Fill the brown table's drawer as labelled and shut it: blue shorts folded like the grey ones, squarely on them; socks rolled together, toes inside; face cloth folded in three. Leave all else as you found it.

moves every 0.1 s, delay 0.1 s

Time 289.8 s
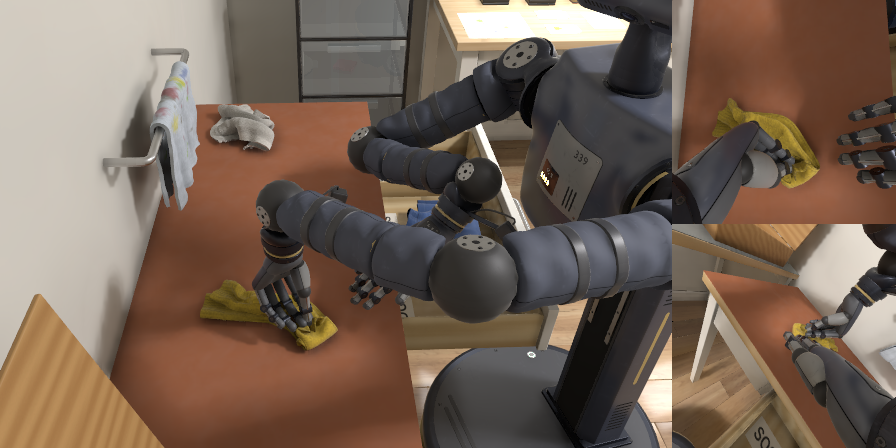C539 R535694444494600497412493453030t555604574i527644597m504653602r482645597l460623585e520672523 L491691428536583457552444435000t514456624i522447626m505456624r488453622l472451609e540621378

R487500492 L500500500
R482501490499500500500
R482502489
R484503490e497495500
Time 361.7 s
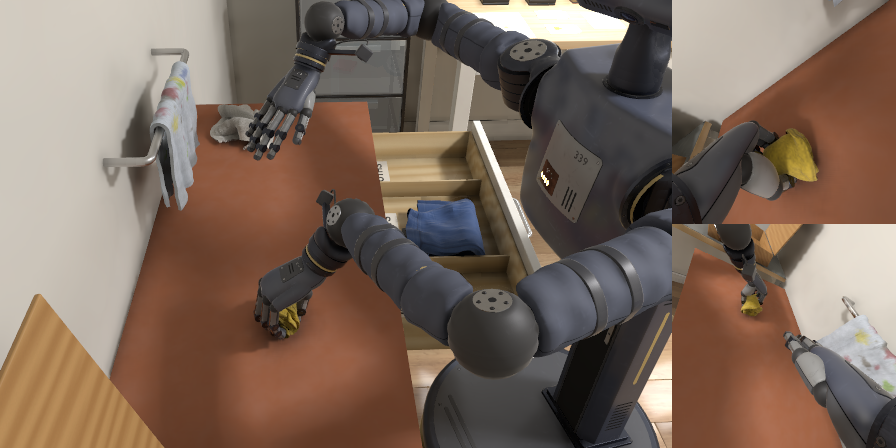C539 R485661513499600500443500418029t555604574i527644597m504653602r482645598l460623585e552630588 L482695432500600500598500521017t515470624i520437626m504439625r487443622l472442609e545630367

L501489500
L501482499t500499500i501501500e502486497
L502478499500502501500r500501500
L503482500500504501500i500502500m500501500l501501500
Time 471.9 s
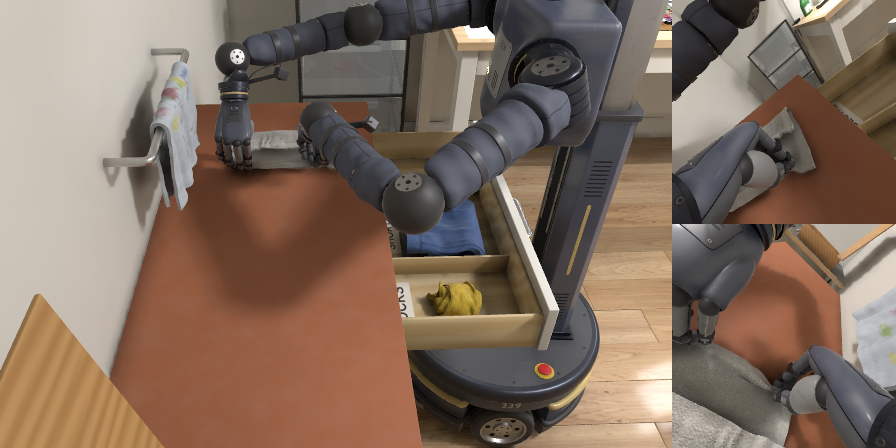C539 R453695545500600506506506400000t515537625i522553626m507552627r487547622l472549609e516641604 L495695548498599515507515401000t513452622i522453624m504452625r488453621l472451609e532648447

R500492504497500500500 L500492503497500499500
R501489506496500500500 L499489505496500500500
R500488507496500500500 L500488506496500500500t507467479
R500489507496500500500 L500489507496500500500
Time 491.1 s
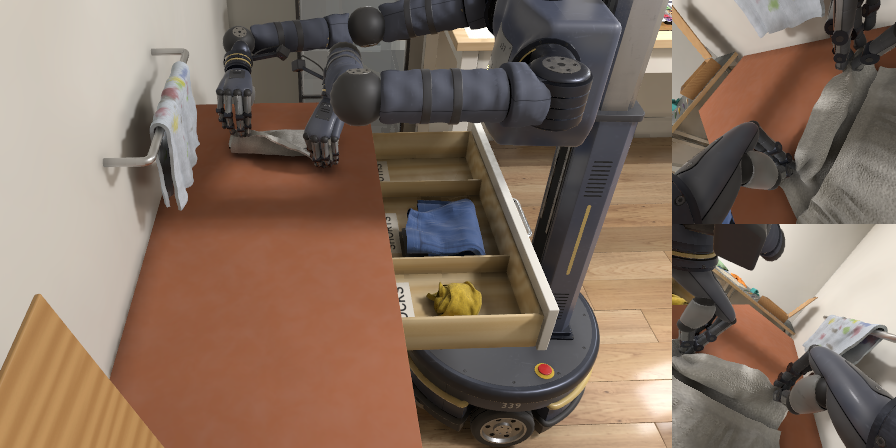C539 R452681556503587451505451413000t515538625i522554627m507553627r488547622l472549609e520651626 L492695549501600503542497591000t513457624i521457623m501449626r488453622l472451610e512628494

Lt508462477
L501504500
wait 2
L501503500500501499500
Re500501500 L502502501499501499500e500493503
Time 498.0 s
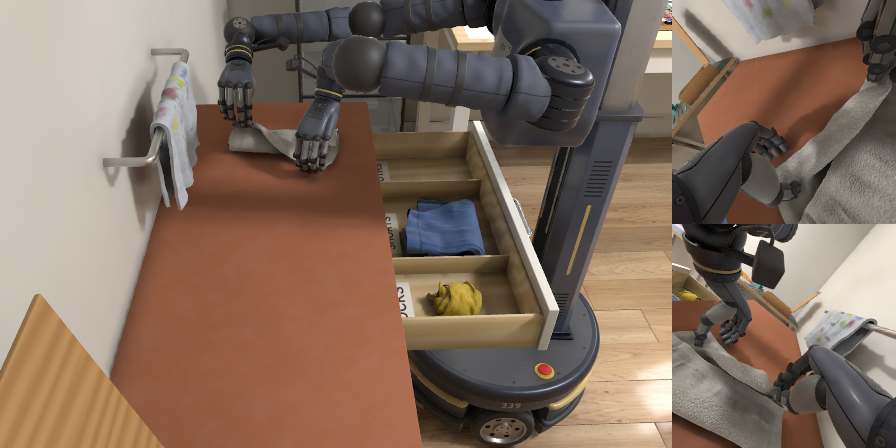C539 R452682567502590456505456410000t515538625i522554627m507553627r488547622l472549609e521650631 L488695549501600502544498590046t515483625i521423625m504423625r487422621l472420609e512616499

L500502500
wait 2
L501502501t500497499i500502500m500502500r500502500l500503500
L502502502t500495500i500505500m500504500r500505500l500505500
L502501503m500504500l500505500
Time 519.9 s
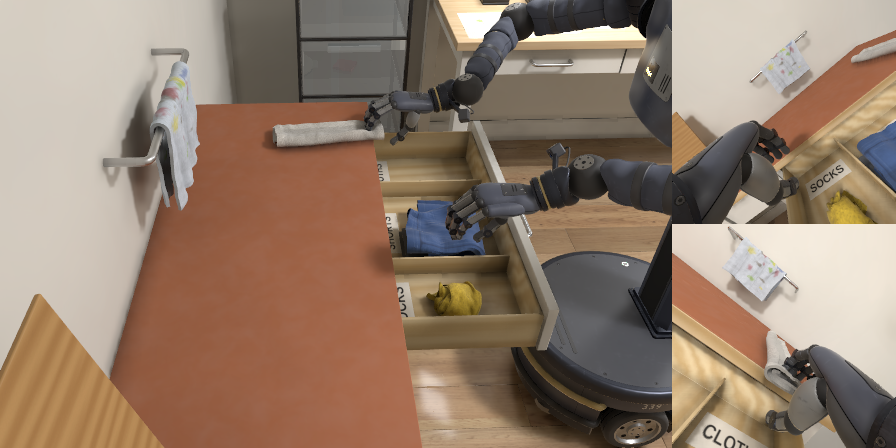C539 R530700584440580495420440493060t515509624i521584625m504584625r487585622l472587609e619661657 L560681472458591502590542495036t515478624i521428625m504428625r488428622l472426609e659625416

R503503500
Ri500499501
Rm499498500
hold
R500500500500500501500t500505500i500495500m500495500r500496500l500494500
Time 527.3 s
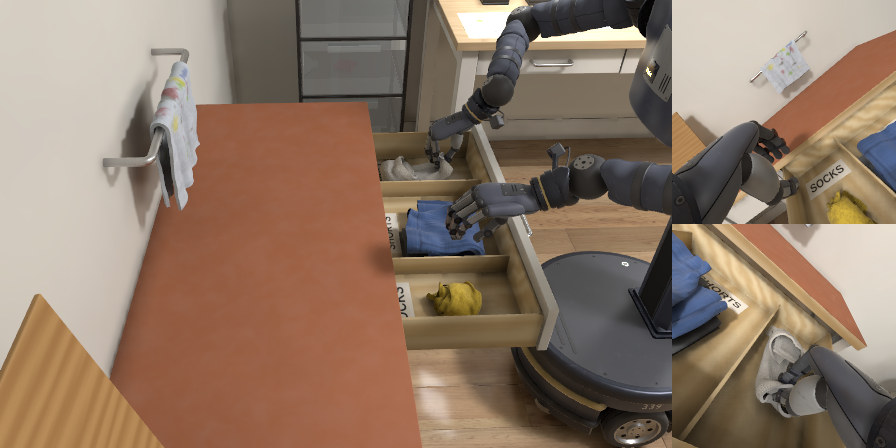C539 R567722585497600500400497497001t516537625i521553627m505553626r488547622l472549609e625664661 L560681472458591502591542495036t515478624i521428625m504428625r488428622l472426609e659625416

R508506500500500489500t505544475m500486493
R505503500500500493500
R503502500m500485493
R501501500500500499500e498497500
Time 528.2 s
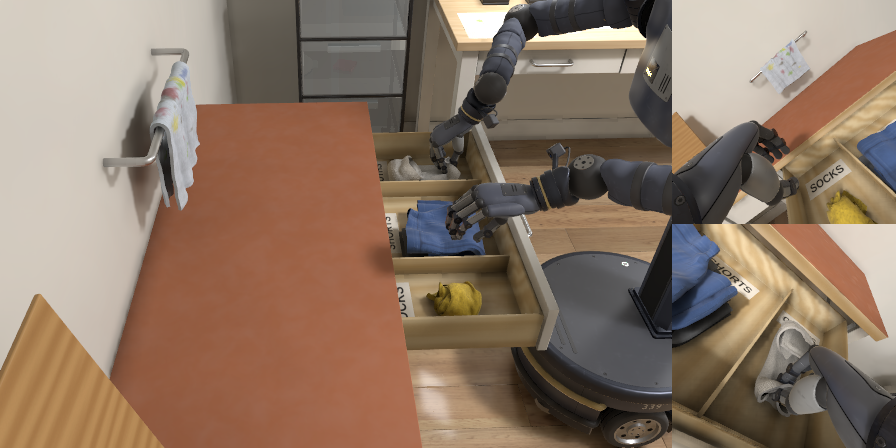C539 R571724585512599500401512497000t518538625i522554627m509552627r488547622l472549609e623662660 L560681472458591502591542495036t515478624i521428625m504428625r488428622l472426609e659625416

R497488500500500503500
R495484500500500505500i496472486
R494481500500500505500
R493481500500500505500
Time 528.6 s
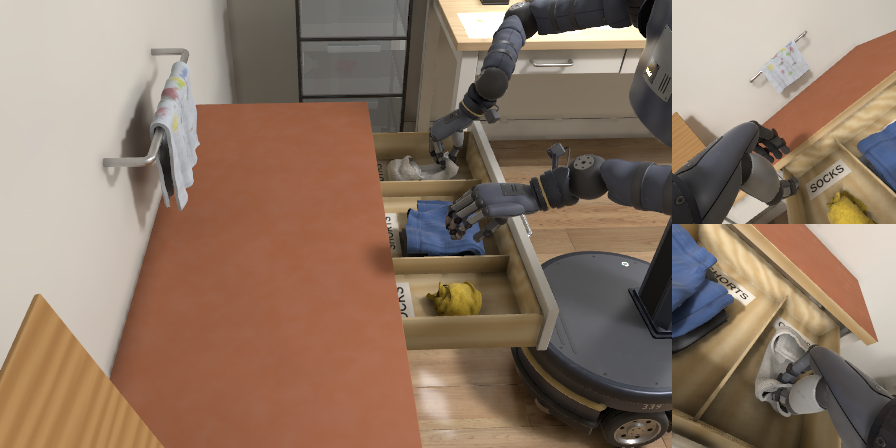C539 R570720585508600500400508497000t518538625i522554627m509552627r488547622l472549609e623661660 L560681472458591502590542495036t515478624i521428625m504428625r488428622l472426609e659625416

R492481500500500505500
R492481500500500505500
R491481500500500505500
R490482500500500505500
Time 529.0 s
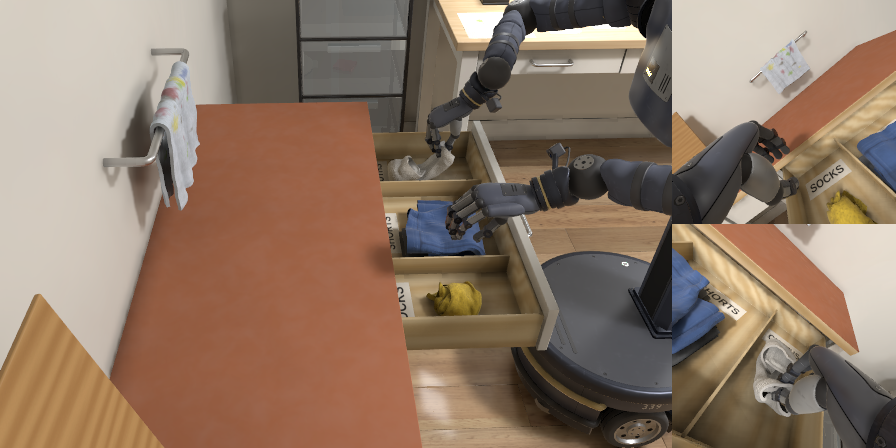C539 R566711585500600500400500497000t518538625i522554627m509552627r488547622l472549609e622658661 L560681472458591502591542495036t515478624i521428625m504428625r488428622l472426609e659625416

R490482500500500504500e496491501
R489482500500500504500e495491500
R489483500500500505500e496493499
R488484500500500504500
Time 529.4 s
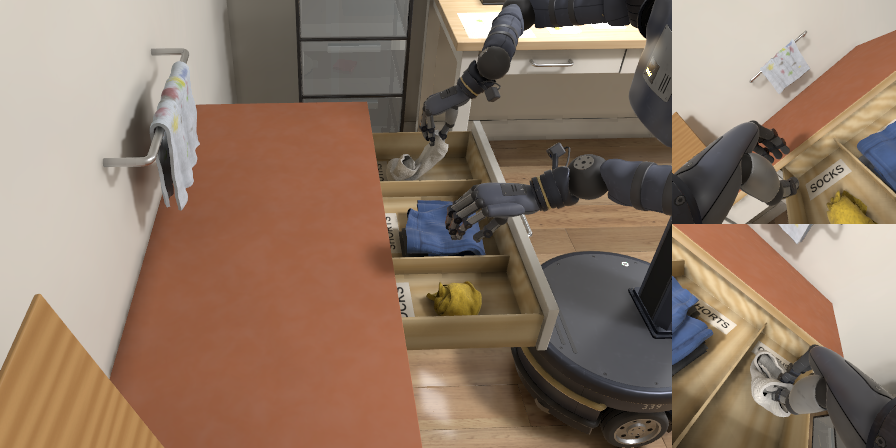C539 R560703585493600500400493497000t518538625i522554627m509552627r488547622l472549609e620655661 L560682472458591502591542495036t515478624i521428625m504428625r488428622l472426609e659625416

R487484500500500503500
R487484500500500503500
R487485500
R487487500500500502500
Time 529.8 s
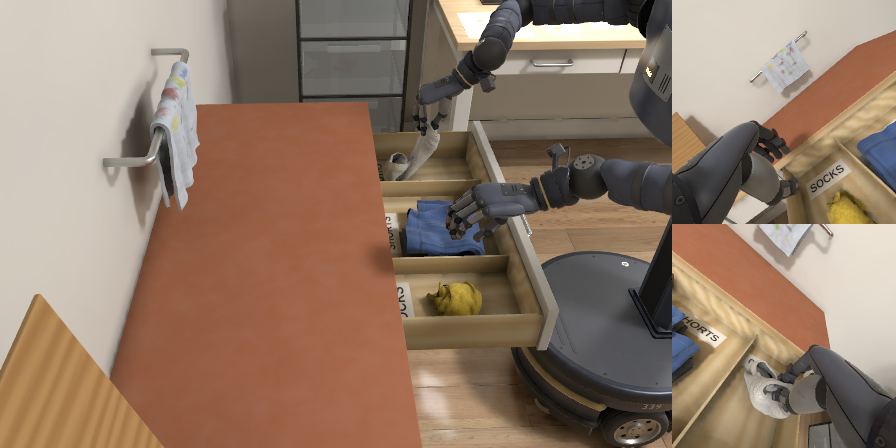C539 R555696585488599500401488497000t518538625i522554627m509553627r488547622l472549609e619653660 L560681472458591502590542495036t515478624i521428625m504428625r488428622l472426609e659625416

R489490499
R493494499500500501500
hold
hold
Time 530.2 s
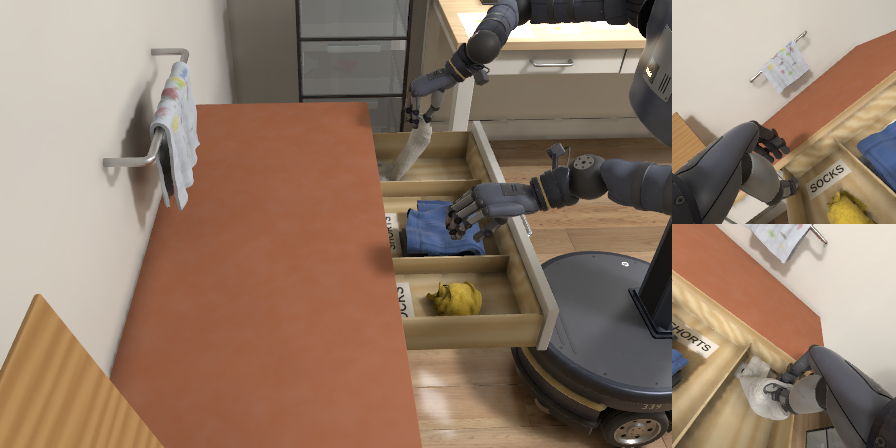C539 R551692584487599500401487497000t518538625i522554627m509553627r488547622l472549609e617651659 L560681472458591502591542495036t515478624i521428625m504428625r488428622l472426609e659625416

hold
hold
R502501501
R505503501500500501500
R508506500
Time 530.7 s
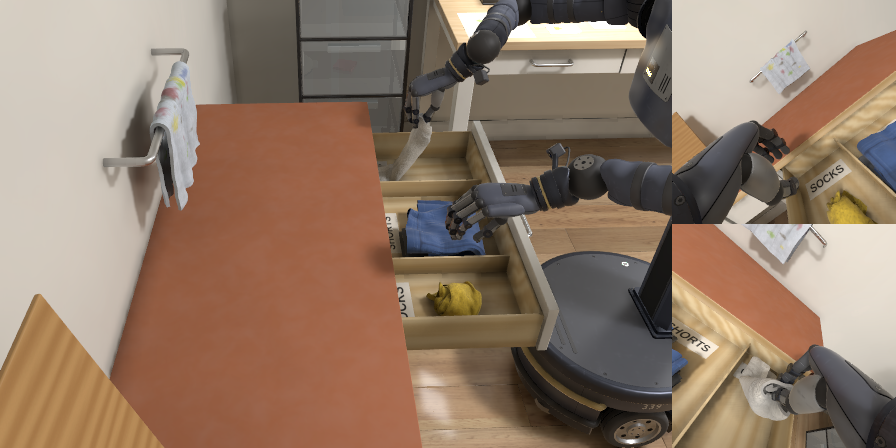C539 R551692585486599500401486497000t518538625i522554627m509553627r488547622l472549609e617651659 L560681472458591502591542495036t515478624i521428625m504428625r488428622l472426609e659625416

R511509500500500501500
R513511500500500501500
R513511500500500502500
R513512501
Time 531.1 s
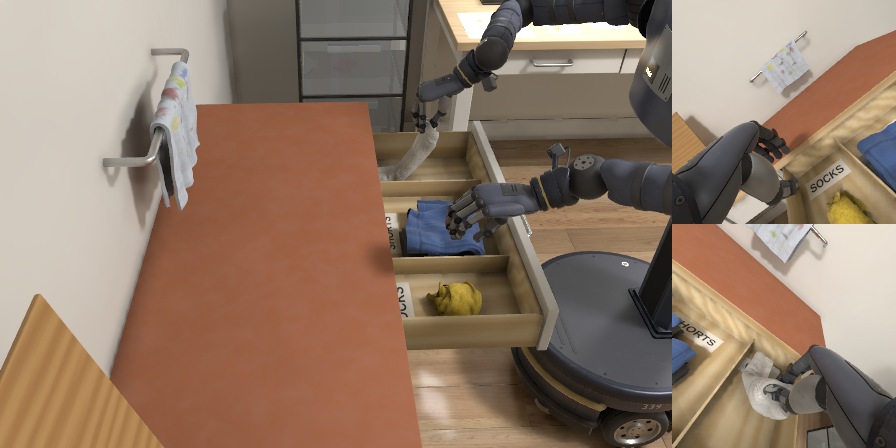C539 R557697585484599500401484497000t518538625i522554627m509553627r488547622l472549609e620654661 L560681472458591502591542495036t515478624i521428625m504428625r488428622l472426609e659625416

R512513501
R511513500e504503503
R511512499500500498500
R510513500500500497500
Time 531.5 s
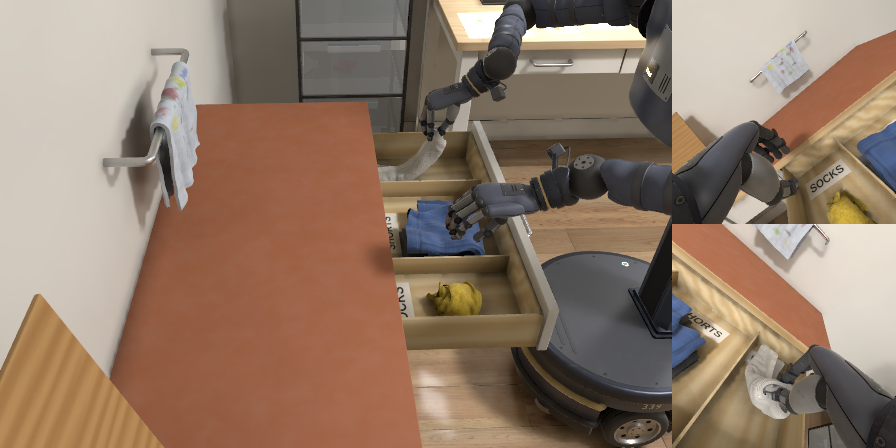C539 R561702585484599500401484497000t518538625i522554627m509553627r488547622l472549609e622656662 L560681472458591502591542495036t515478624i521428625m504428625r488428622l472426609e659625416

R510514500500500496500
R510514501500500496500
R509514500500500496500
R509514500500500497500
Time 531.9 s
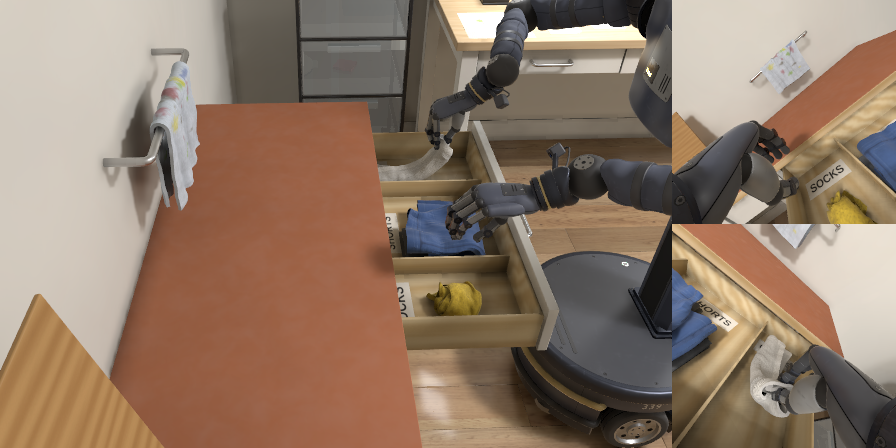C539 R566709585490600500401490497000t518538625i522554627m509553627r488547622l472549609e623658663 L560681472458591502590542495036t515478624i521428625m504428625r488428622l472426609e659625416

R509514500500500496500
R508514500500500494500
R506515500500500493500
R506515500500500492500
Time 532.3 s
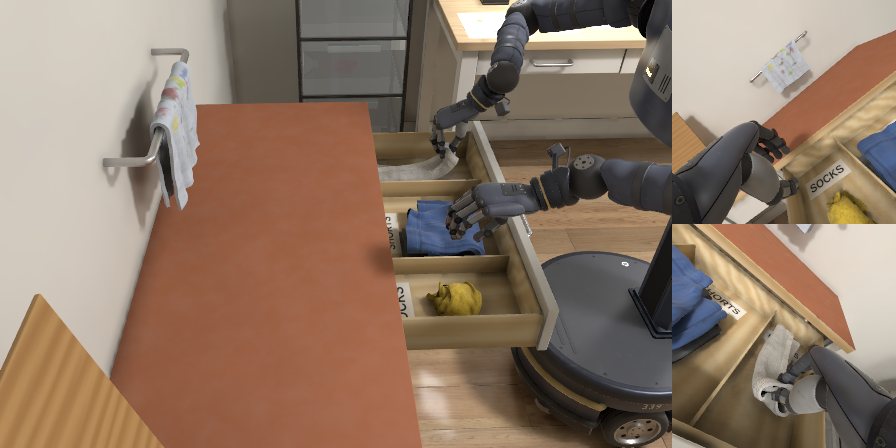C539 R569714585497600500400497497000t518538625i522554627m509552627r488547622l472549609e624660662 L560681472458591502590542495036t515478624i521428625m504428625r488428622l472426609e659625416

R506515500500500491500
R505515500500500492500
R505514500500500493500e497500497
R504510501500500494500
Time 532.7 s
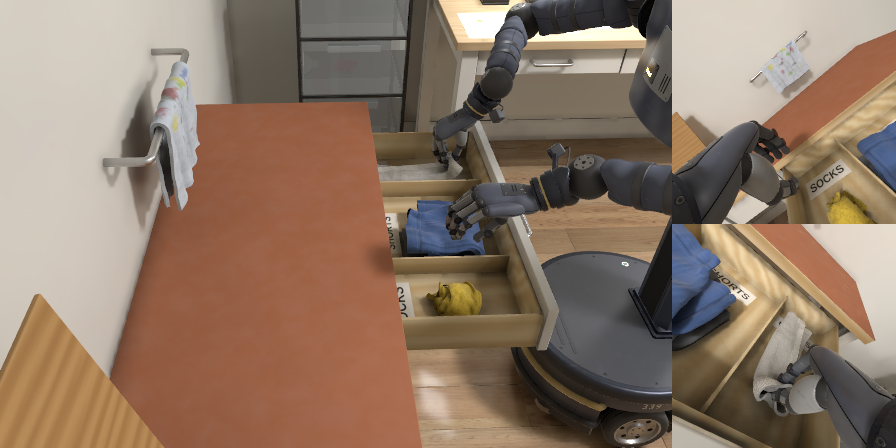C539 R573722585510599500401510497000t518538625i522554627m509552627r488547622l472549609e623661661 L560681472458591502591542495036t515478624i521428625m504428625r488428622l472426609e659625416

R502506500500500496500
hold
hold
hold
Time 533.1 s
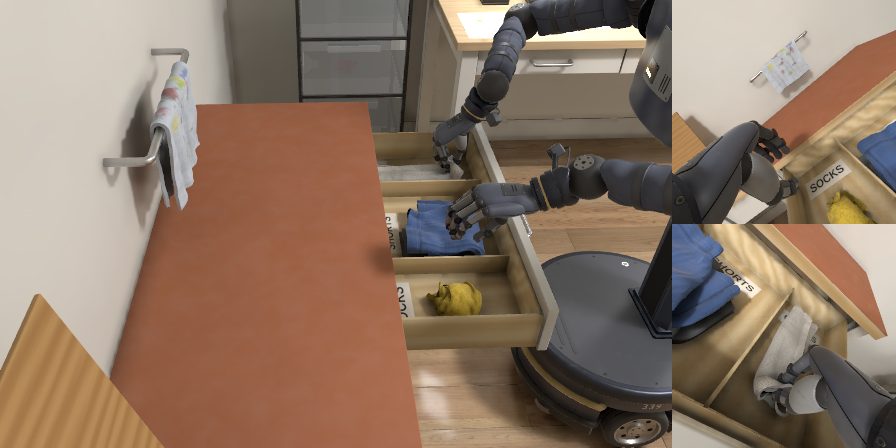C539 R573723585514599500401514497000t518537625i522554627m509552627r488547622l472549609e623661660 L560681472458591502591542495036t515478624i521428625m504428625r488428622l472426609e659625416

R500501500500500498500t503540479i497476489m496487493r500502500l500502500
R501501500500500495500t500520491i499494497m496498496r499511501l498509501
R501501500500500494500t498496498i499509499m498512498r500516500l499520501
R501501500500500495500t498486499i499514499m501515499r500517500l500521500
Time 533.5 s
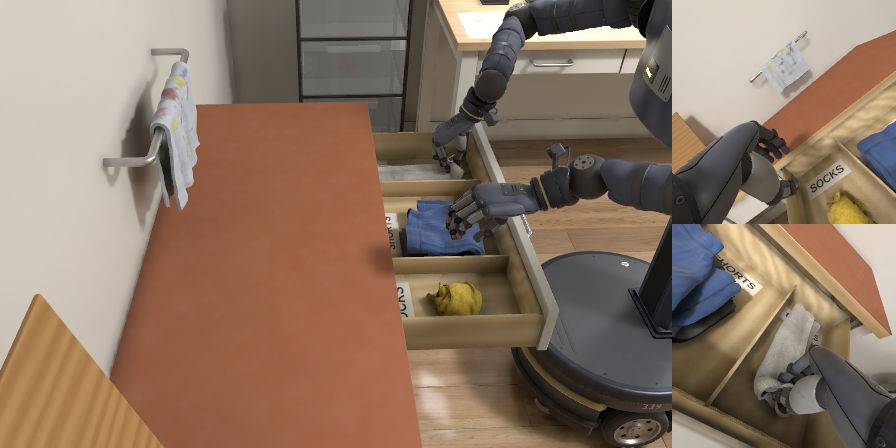C539 R574724585518598500402518497000t517539625i522555627m503553626r487552622l471554610e622661660 L560681472458591502590542495036t515478624i521428625m504428625r488428622l472426609e659625416

R501501500500500495500t498482499i499519499m501516499l502514499
R501501501500500494500t499486500i500512499m500511500r500509500l501507499
R501500501500500494500t500495500i500504499m500505500l501502500
R501499500500500494500t500500501m500501501
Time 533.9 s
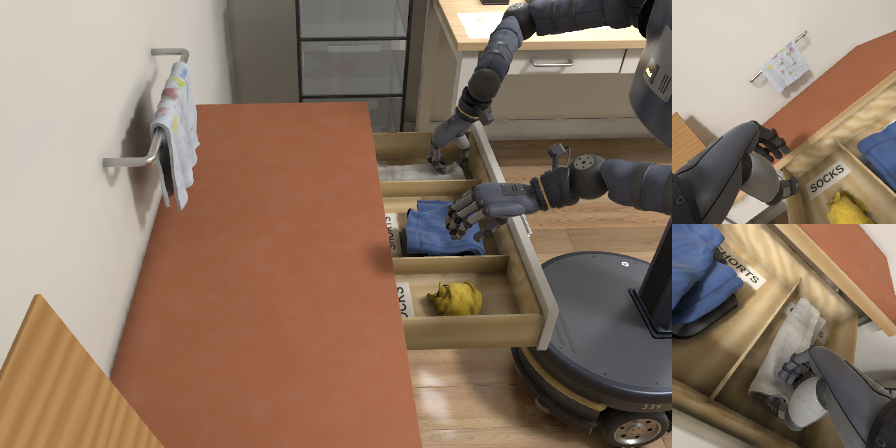C539 R575724585527596500404527497033t515523624i521572625m504570625r487568622l472572609e621661659 L560681472458591502590542495036t515478624i521428625m504428625r488428622l472426609e659625416

R501499500501500493500t500503500i500501500m500501500r500499500l500498500
R501499500501500493500t501509499i500498500m500499500r500497500l500497500
R501499500500500493500t501515497i500494499m500498499
R501499500500500493500t501517496i500492499m500496499
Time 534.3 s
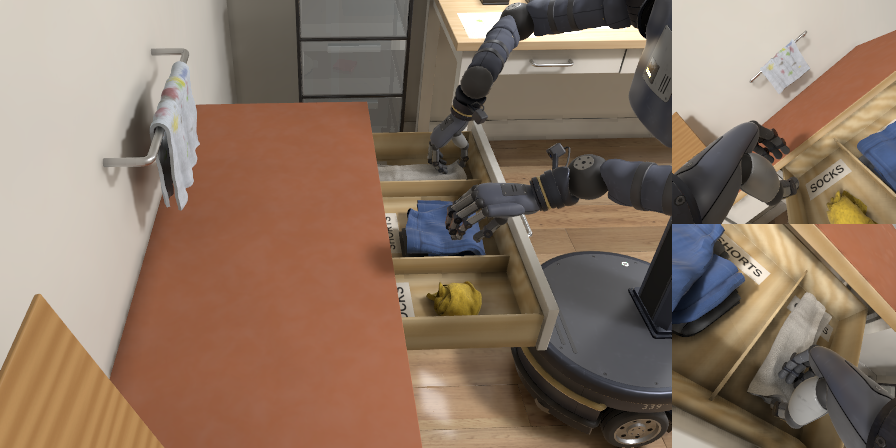C539 R575724585536593501407536497028t515527624i521571625m504570625r487568622l472570609e619660657 L560681472458591502591542495036t515478624i521428625m504428625r488428622l472426609e659625416

R502498500500500494500t501511497r500499500l500498500
R502498500500500495500t500502500i500498500m500498500r500498500l500497500
R501498500500500495500t500496502i500501501r500497500
R501498500500500494500t499494503i500502501m500500501l500498500
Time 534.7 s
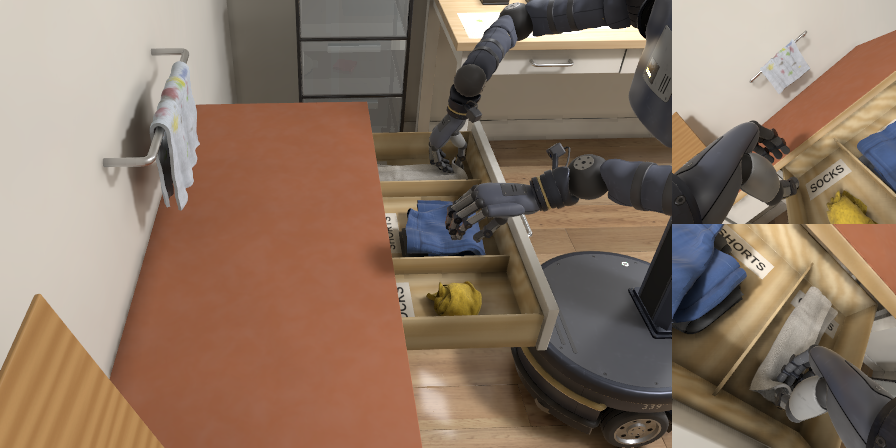C539 R576723585544590501410544497011t516539621i521564624m504567624r487566622l472567609e618660656 L560681472458591502591542495036t515478624i521428625m504428625r488428622l472426609e659625416

R502497500500500494500t499495502m500499501r500498500l500498500
R502498500500500495500t499487502i500504501m500503501r500506500l500506500
hold
hold
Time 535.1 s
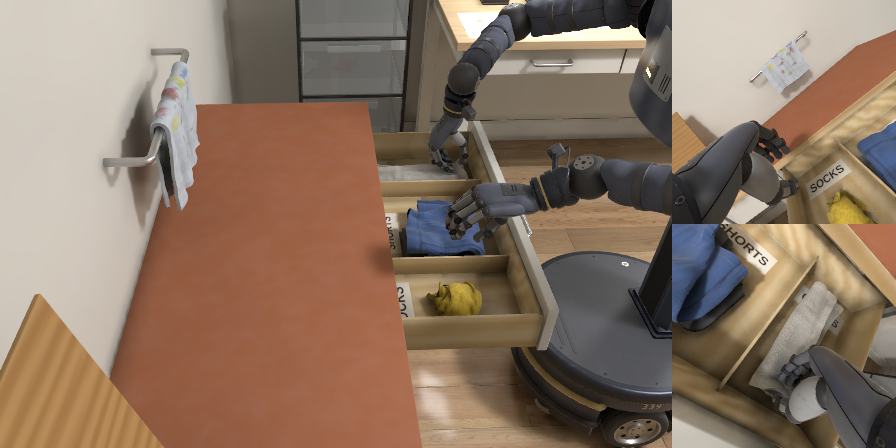C539 R577722585551586501414551497026t515527624i521568626m504569625r487568622l472570609e616659654 L560681472458591502591542495036t515478624i521428625m504428625r488428622l472426609e659625416

hold
hold
R499495500
R498489501500500501500
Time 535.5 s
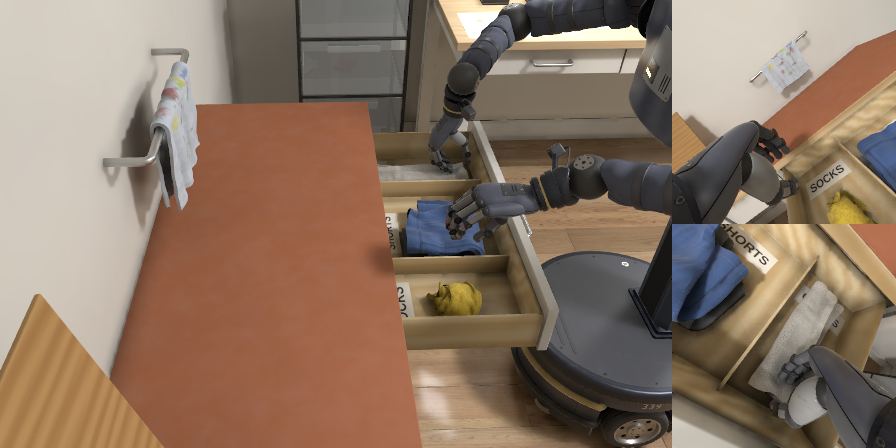C539 R577722585551586502414551497031t515524624i521569626m504570625r487570622l472572609e616659654 L560681472458591502591542495036t515478624i521428625m504428625r488428622l472426609e659625416

R497481501500500503500
R497474500500500504500e498487505
R498469498500499506500e498484506
R500468496500498508500
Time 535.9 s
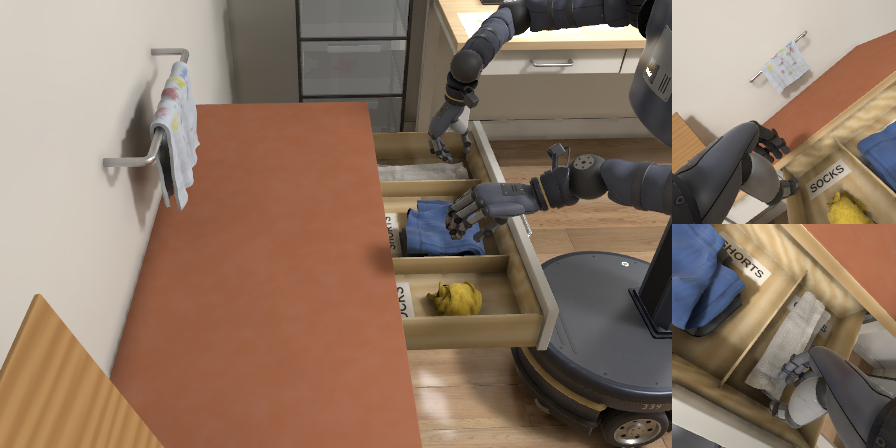C539 R576711585546589502411546497031t515524624i521569626m504570625r487570622l472572609e616654656 L560681472458591502590542495036t515478624i521428625m504428625r488428622l472426609e659624416

R501468495500497510500
R501468494499497510500
R502469491499496510500
R504471489499496511500
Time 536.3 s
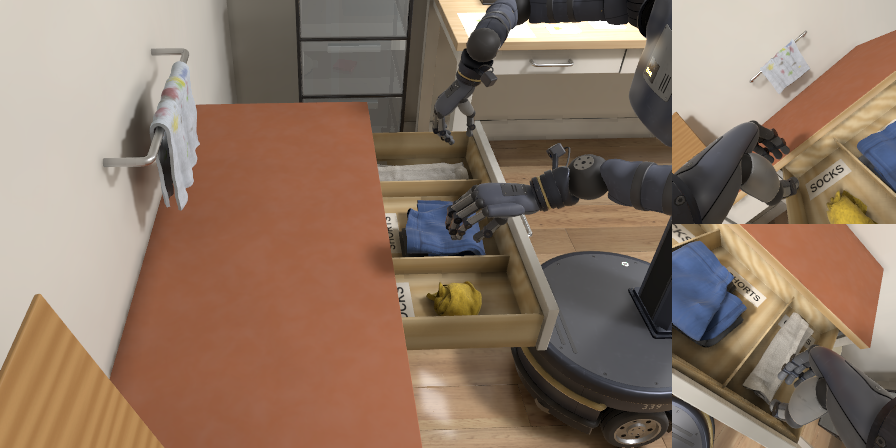C539 R576699583533594502406533493031t515524624i521569626m504570625r487570622l472572609e616650658 L560681472458591502591542495036t515478624i521428625m504428625r488428622l472426609e659624416

R509475487499495512500
R513478486499495511500
R512484489499496508500
R509490493499497505500
